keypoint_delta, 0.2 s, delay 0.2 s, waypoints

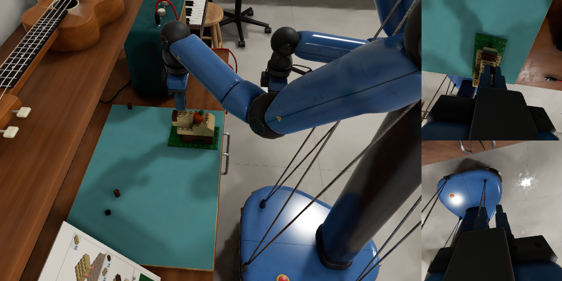R 200 702 761, -1 100 0, 8 0 100, 18. L -81 664 719, 0 100 0, 7 0 100, 8. Base. Camera 1510, 1 76 65, 100 -1 0

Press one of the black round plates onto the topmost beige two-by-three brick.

R500500500 L497511500499500492500500507 B500500500
